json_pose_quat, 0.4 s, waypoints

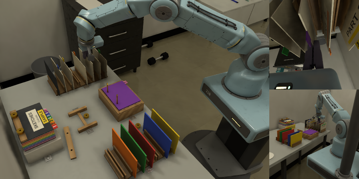R 635 -404 883, 5 -25 -97, 98 19 0, 1. Base. Camera 806 508 1507, -32 -67 -67, -92 39 5
{"arm": {"position": [0.635, -0.404, 0.883], "rotation": [0.099, 0.633, 0.764, -0.079], "gripper": 0.001}, "base": [0.000, 0.000, 0.000]}

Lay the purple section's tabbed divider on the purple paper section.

{"arm": {"position": [0.625, -0.388, 1.023], "rotation": [0.037, 0.731, 0.680, -0.043], "gripper": 0.000}}
